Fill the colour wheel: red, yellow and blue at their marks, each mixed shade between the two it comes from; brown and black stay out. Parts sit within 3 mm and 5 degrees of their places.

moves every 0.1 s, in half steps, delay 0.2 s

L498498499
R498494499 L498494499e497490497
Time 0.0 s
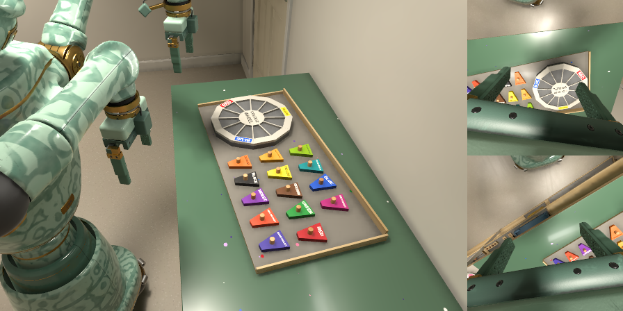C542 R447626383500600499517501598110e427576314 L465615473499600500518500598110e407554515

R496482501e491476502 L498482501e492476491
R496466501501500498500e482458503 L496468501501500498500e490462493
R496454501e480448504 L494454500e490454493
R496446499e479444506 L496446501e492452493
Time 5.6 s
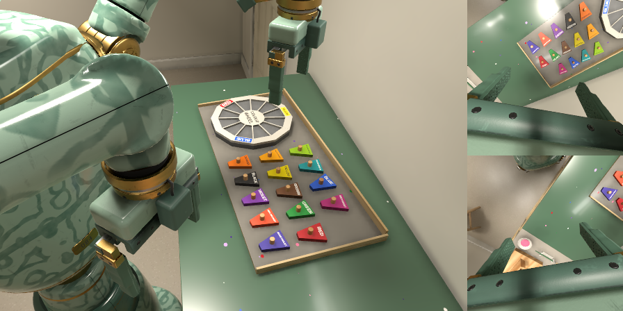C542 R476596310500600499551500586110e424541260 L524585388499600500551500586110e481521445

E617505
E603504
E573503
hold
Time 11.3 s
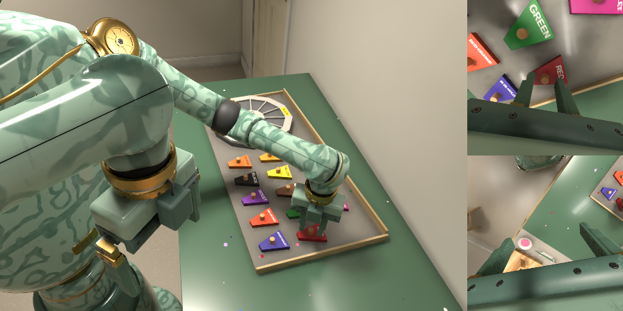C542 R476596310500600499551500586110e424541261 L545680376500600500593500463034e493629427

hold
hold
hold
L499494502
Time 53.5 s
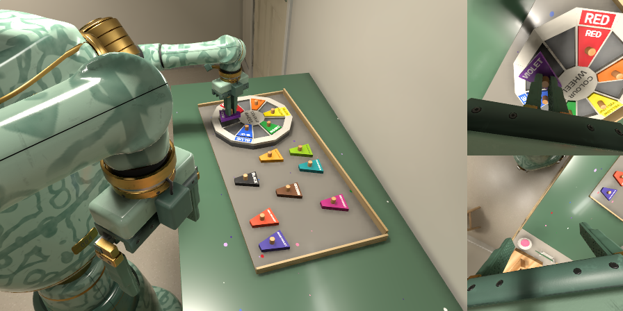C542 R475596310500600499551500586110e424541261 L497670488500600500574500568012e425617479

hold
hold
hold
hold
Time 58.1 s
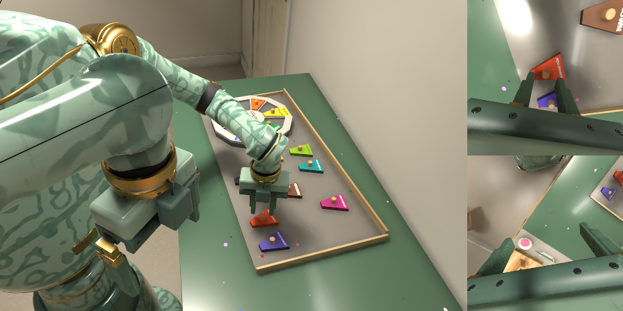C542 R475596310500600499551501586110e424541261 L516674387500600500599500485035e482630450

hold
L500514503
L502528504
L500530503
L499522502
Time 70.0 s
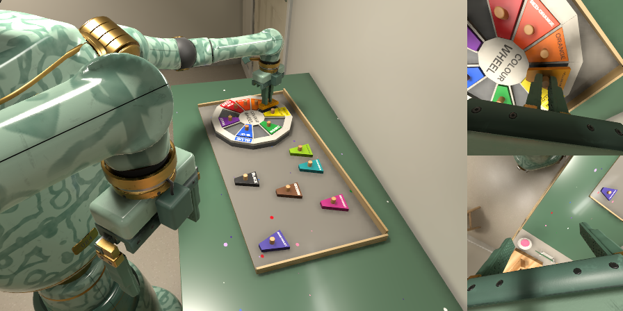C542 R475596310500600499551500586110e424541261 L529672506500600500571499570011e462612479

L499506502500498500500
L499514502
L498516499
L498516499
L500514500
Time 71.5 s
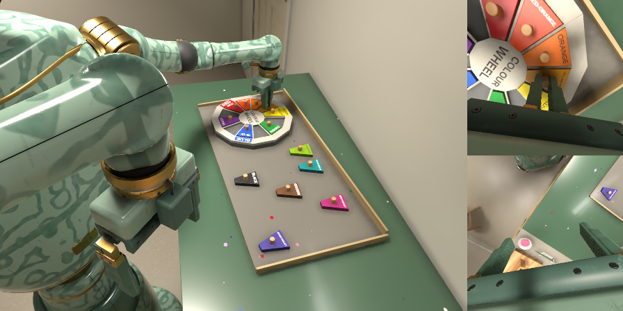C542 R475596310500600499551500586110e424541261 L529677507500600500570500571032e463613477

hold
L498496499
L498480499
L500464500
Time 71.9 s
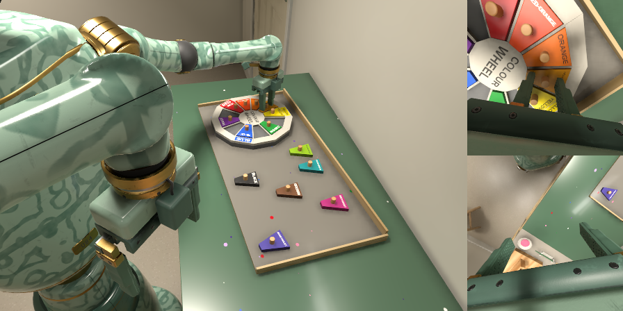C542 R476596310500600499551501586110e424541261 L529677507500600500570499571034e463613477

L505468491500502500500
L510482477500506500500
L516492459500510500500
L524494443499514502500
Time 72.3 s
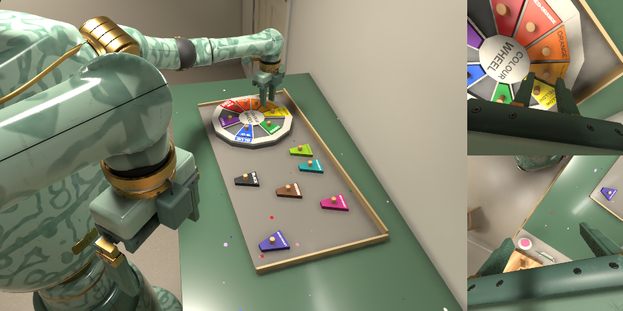C542 R475596310500600499551501586110e424541261 L530671504501600500572499570034e462612479

L530494429499516502500
L535496419500518500500
L535498413498520499500
L535500413498520499500
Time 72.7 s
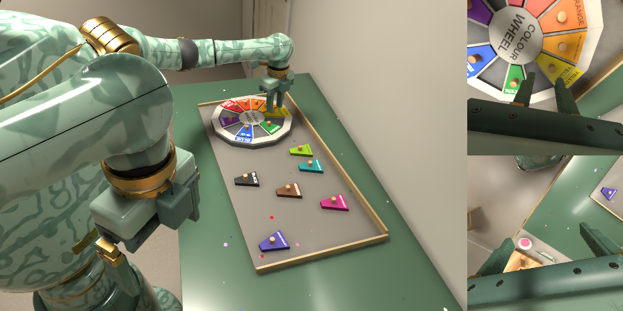C542 R475596310500600499551501586110e424541261 L536670489500600501580500560034e464612477

L538500413498520499500e532504482
L536498414498520499500e537506478
L535502416498520499500e538506477
L532506423498518499500e538508474
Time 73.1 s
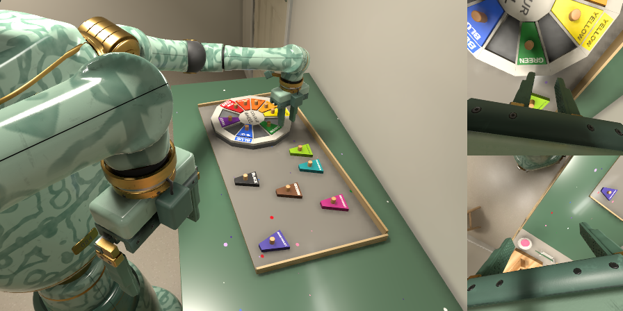C542 R476596310500600499551501586110e424541261 L545670467500600501589499546034e471612474

L528510438498514499500e532512472
L520514452498512499500
L512516469499508502500
L505512484500504500500
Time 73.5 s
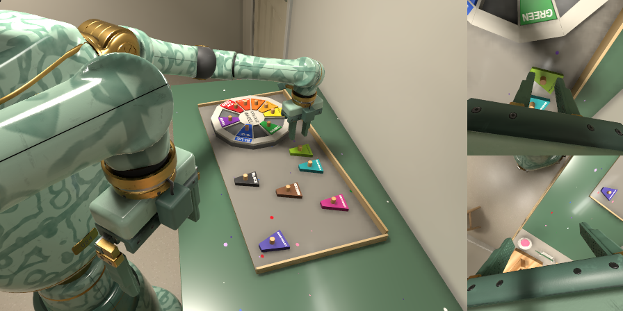C542 R476596310500600499551501586110e424541261 L550673455500600500593500536034e478614468

L502506494
L500502497
hold
hold
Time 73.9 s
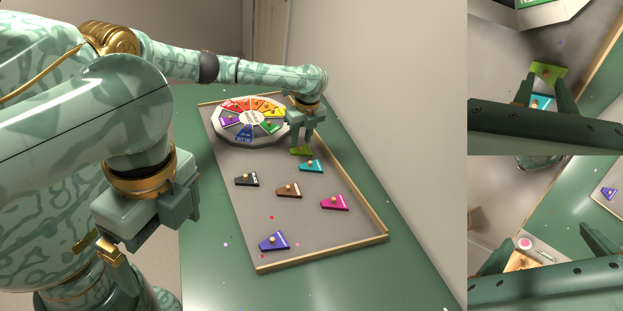C542 R475596310500600499551501586110e424541261 L550674453500600500594500535034e479616466

L500514503
L502530504
L502530501
L500522500
L498512499
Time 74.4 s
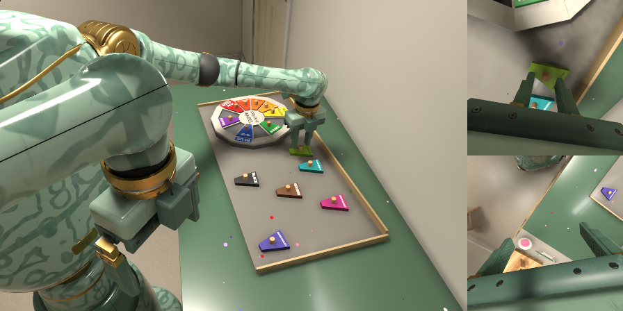C542 R475596310500600499551500586110e424541261 L551679454500600500594500535034e479618464

L499506502
hold
hold
hold
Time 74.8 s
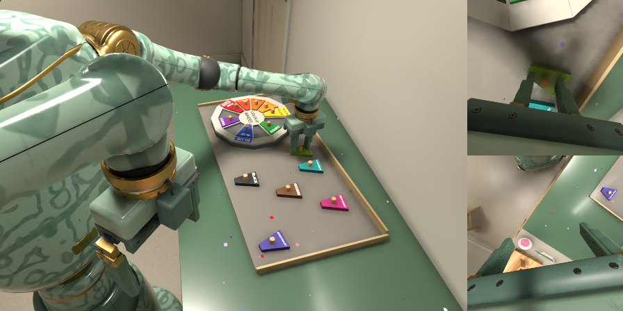C542 R475596310500600499551500586110e424541261 L551681454500600500594500535034e479619464

L500498500500500500466
hold
hold
hold
L498486499
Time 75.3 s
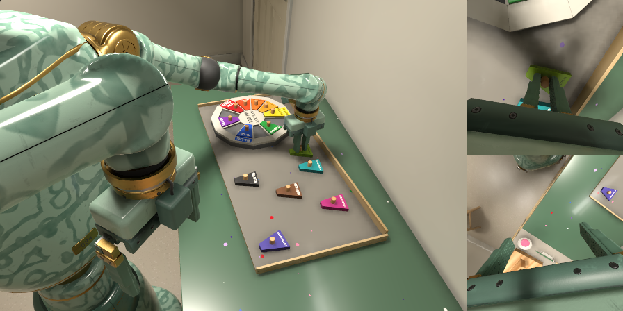C542 R476596310500600499551500586110e424541261 L551681454500600500594500535012e479619464

L498462499
L498448506500502500500
L492450517499504502500
L483458532499510502500
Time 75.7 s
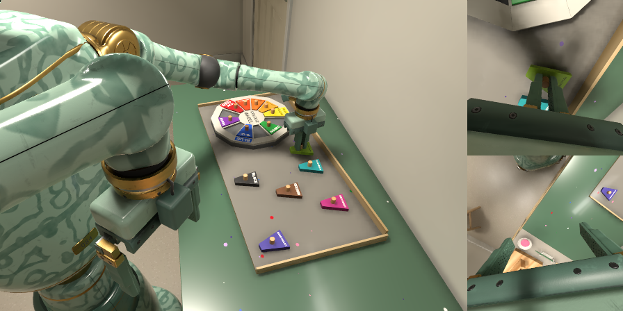C542 R476596310500600499551501586110e424541261 L551676454501600500594499535011e479616467

L474468550500516500500e471482531
L466478567500520500500e462492529
L459488579499524502500e456498527
L455494584502524501500e457504522
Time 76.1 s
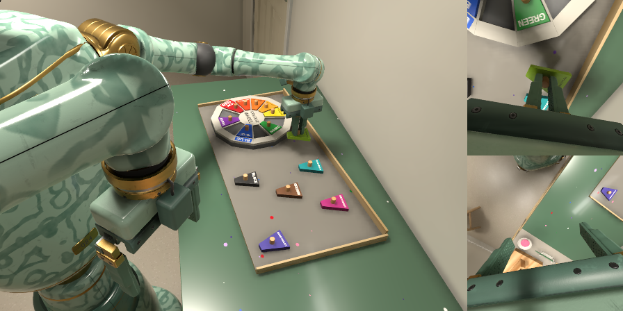C542 R475596310500600500551500586110e424541261 L545667465501600500597499524011e473611473

L456498582502524501500
L462506572502522501500
L469514557502516501500
L477522540502512501500
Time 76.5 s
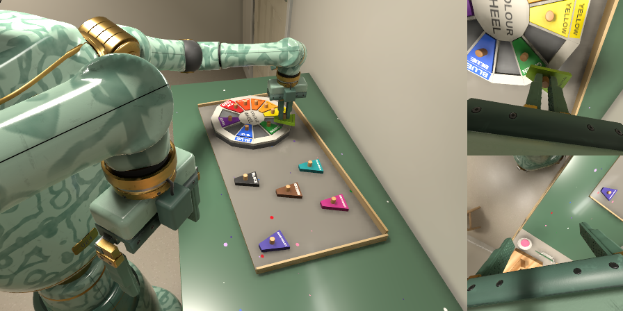C542 R475596310500600500551500586110e424541260 L538667480501600499600499508011e464613477

L487524523500508500500
L494518511
hold
hold
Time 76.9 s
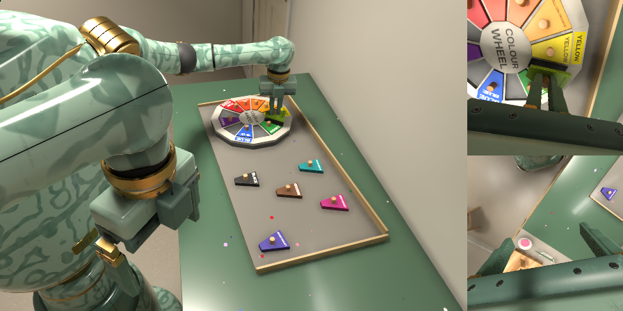C542 R475596310500600499551500586110e424541261 L534671488500600499600500500011e462615477

hold
hold
L499508502
L497514500
L497516500
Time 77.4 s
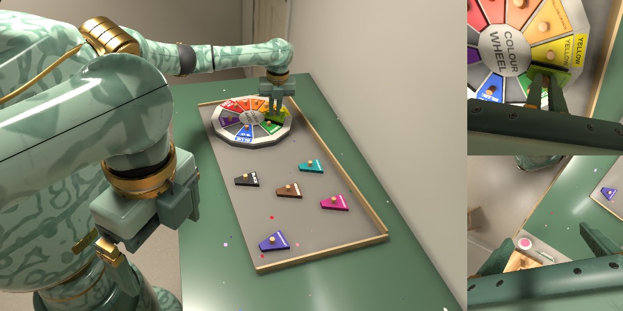C542 R475596310500600499551501586110e424541261 L534672488500600500600500500011e462615476

L499516502
L500514500
L500512500
hold
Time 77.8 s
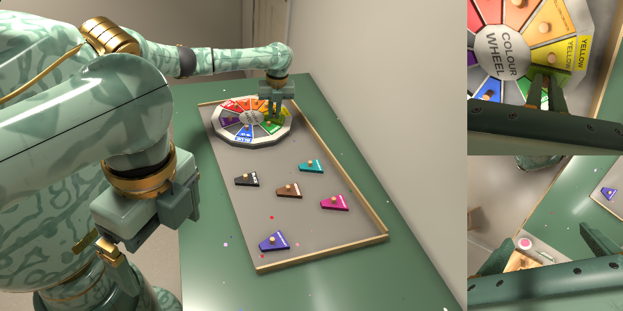C542 R475596310500600499551500586110e424541261 L533676488500600499600500500011e462617476

hold
L497500500500500500523
hold
L500500500
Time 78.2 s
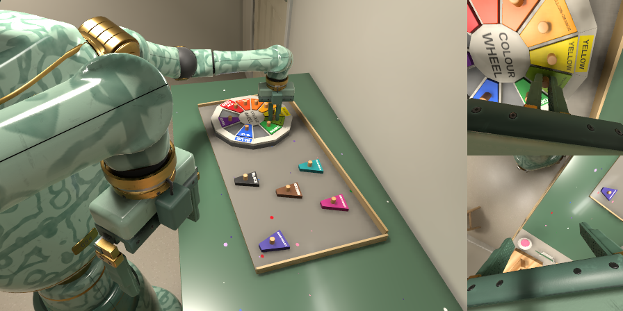C542 R475596310500600499551500586110e424541261 L533677488500600499600500500011e462617475

hold
L500496500
L500480500
L501464498
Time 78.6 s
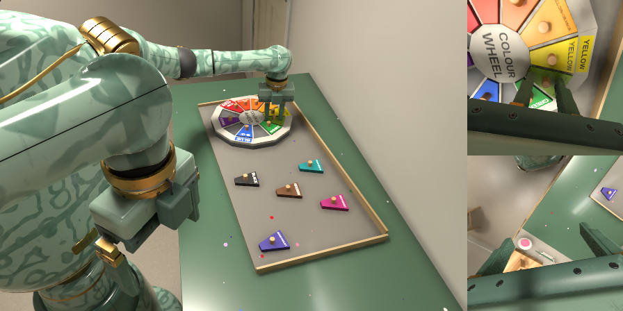C542 R476596310500600499551501586110e424541261 L533677488500600499600500500034e462617475

L503470490
L507482478500502500500
L516490459500504500500
L526492444500506500500
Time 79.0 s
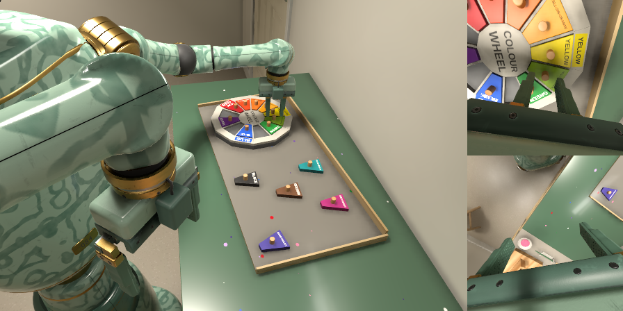C542 R475596310500600499551500586110e424541261 L534671487501600500600499500034e462615477

L531496428500508500500
L535498416500508500500e536502483
L538498413500508500500e540502478
L536498414498510499500e542502475
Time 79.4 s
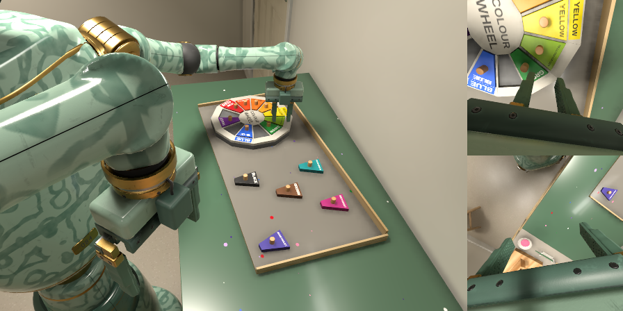C542 R475596310500600499551501586110e424541261 L540670473500600500600500495034e468614474

L536498414498510499500e543504470
L536500414498508499500e545510464
L537504417498508499500e543516458
L533508425498508499500e538520454
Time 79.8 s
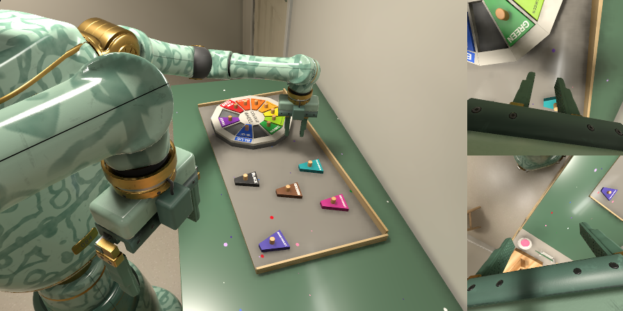C542 R475596310500600499551501586110e424541261 L548670454500600500599500488034e478615468

L526512437500506500500
L518514451500504500500
L511512470498504499500
L505512484
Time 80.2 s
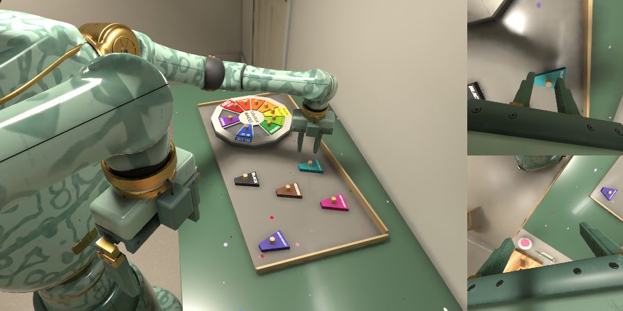C542 R476596310500600499551501586110e424541261 L554672439500600501599500483034e485619458

L502506494
hold
hold
L500514500
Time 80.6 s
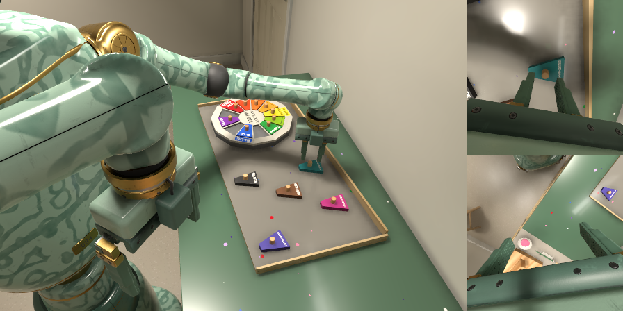C542 R476596310500600499551501586110e424541261 L556674435500600500598500482034e486620456

L499530502
L499530502
L500522500
L498512499
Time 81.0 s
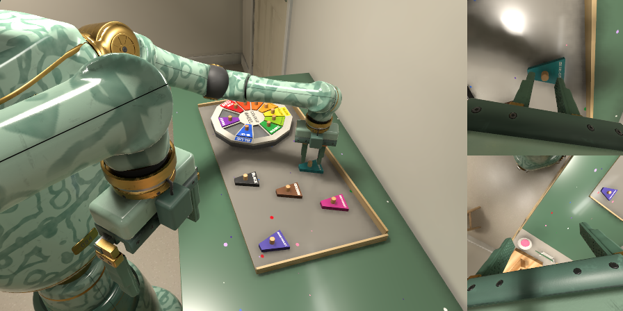C542 R476596310500600499551500586110e424541261 L556679435500600500598500482034e485622455

L497506500500500500466
L499502502
hold
hold
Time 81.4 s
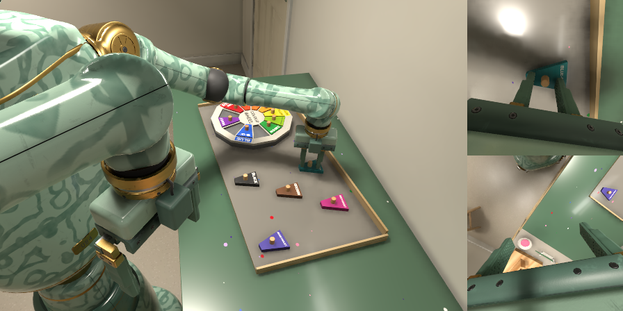C542 R475596310500600499551500586110e424541261 L556681435500600500598500482013e485623454

L500496500
L500474500
L499452502500502500500
L491448508500510500500
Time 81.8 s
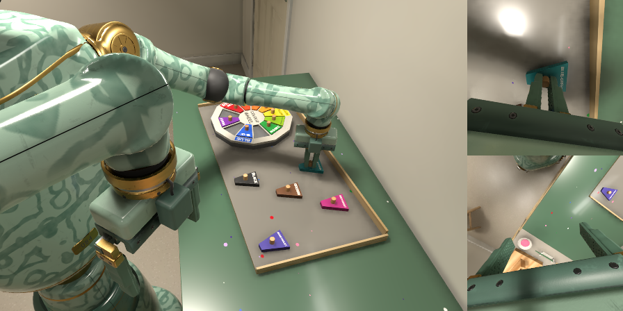C542 R476596310500600499551501586110e424541261 L556677436501600500598499481011e485622455

L481454521500520500500
L467464535499536502500e471480544
L452474552499552502500e457480552
L438482566499566502500e440484557
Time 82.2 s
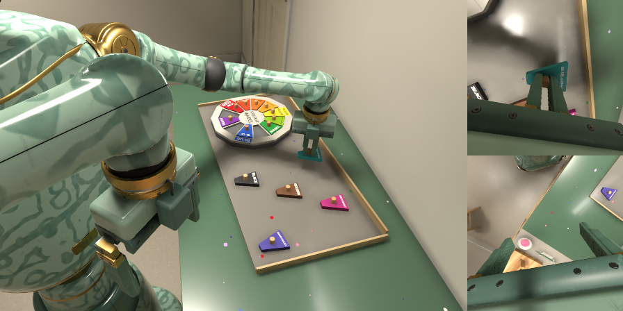C542 R476596310500600500551500586110e424541261 L550669441501600500592499461011e482617463

L431490576500578503500e429494552
L427496578500580503500e424508539
L427498578500580503500e422518525
L431500576502576501500e425522515
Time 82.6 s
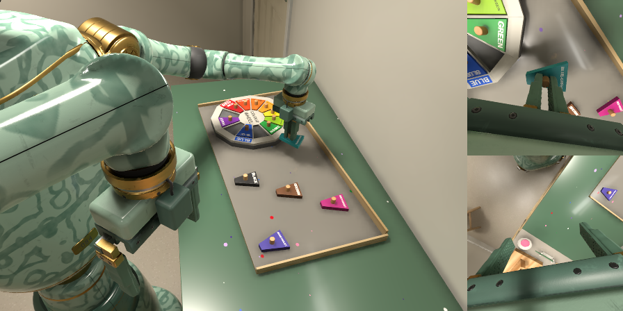C542 R475596310500600500551500586110e424541260 L537667455501600499562499421011e467616474

L435502571502570501500e433522508
L445508558500558503500e446522501
L457516545500546503500
L472524529502530501500
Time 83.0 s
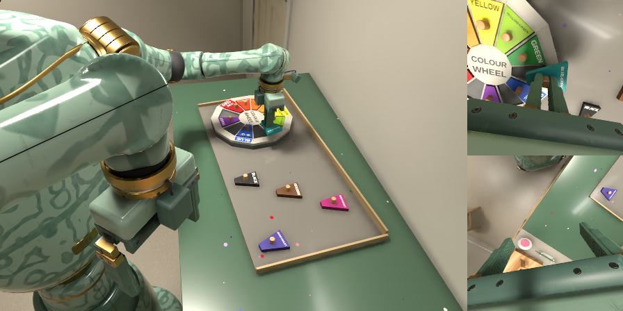C542 R475596310500600499551500586110e424541260 L524667470500600499514499401011e452621476

L485524516500516500500
L494514508500506500500
hold
hold
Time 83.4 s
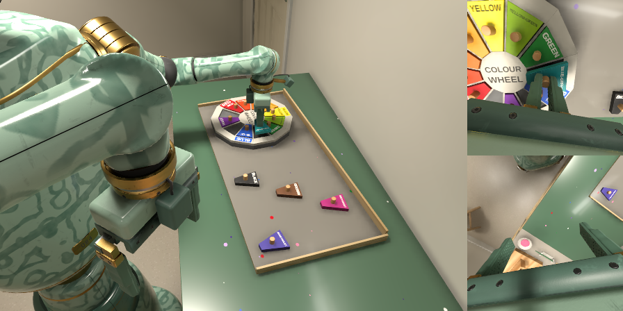C542 R475596310500600499551500586110e424541261 L520672475500600500499500400011e448624474

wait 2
L497506500
L496512499500498500500
L496516499
L497516500
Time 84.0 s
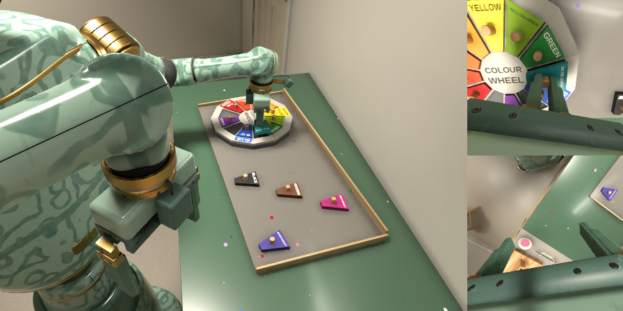C542 R475596310500600499551501586110e424541261 L520673475500600500500500400011e448625474

L499514502
L499510502
L498506499
hold
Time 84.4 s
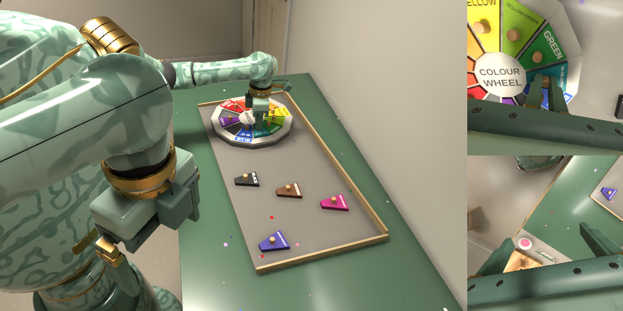C542 R475596310500600499551501586110e424541261 L520676475500600500500500400011e447627473

hold
hold
L500498500500500500523
hold
hold
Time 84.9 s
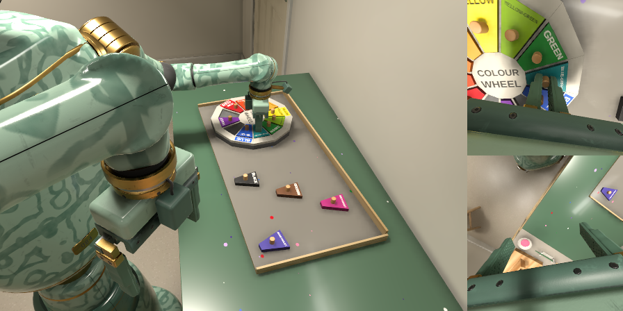C542 R475596310500600499551501586110e424541261 L520677475500600500500500400023e447627473

hold
L500490500
L500470500
L499466494
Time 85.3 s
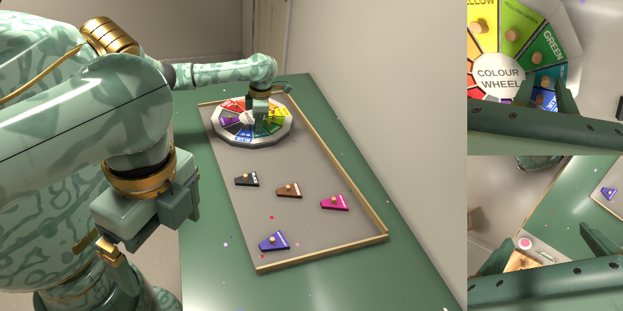C542 R476596310500600499551501586110e424541261 L520676475500600500500500400034e447626473

L499478482500502500500
L500488464500506500500
L500494444500510500500e505502496
L502496426500514500500e512504494
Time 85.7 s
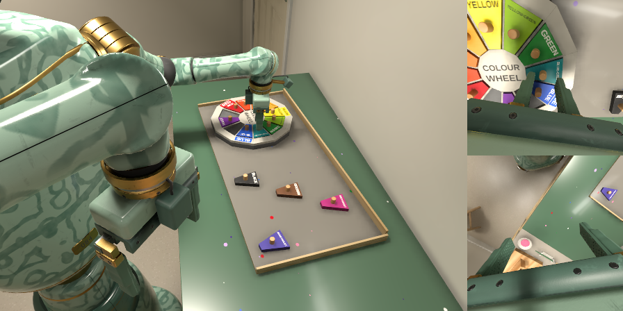C542 R475596310500600499551501586110e424541261 L520671470500600500498500400034e448624475

L503498411499518502500e518500496
L503498401499518502500e526498495
L503498398498518499500
L503498398498518499500
